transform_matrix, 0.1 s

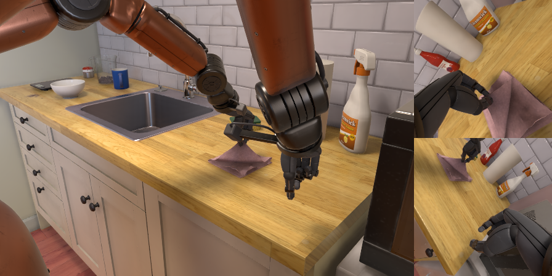R 578 -94 92, 1 1 -100, 91 41 1, 11, tips 13 22 104, 12 56 105, 5 37 63, -8 34 55. L 698 182 56, -1 0 -100, -98 -18 1, 0, tips 13 -33 102, 14 -46 103, 6 -37 55, -9 -35 48. Camera 179 -418 385, 52 77 -37, 82 -57 -2
right matrix: -0.414 0.910 0.006 0.578 0.910 0.414 0.011 -0.094 0.008 0.010 -1.000 0.092; gripper: 0.011; thumb: 0.013 0.022 0.104; index: 0.012 0.056 0.105; middle: 0.005 0.037 0.063; ring: -0.008 0.034 0.055
left matrix: 0.176 -0.984 -0.014 0.698 -0.984 -0.176 0.001 0.182 -0.004 0.013 -1.000 0.056; gripper: 0.000; thumb: 0.013 -0.033 0.102; index: 0.014 -0.046 0.103; middle: 0.006 -0.037 0.055; ring: -0.009 -0.035 0.048

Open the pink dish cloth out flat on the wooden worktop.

left matrix: 0.176 -0.984 -0.006 0.699 -0.984 -0.176 0.002 0.178 -0.003 0.005 -1.000 0.064; thumb: 0.014 -0.032 0.102; middle: 0.006 -0.037 0.054; ring: -0.009 -0.035 0.049
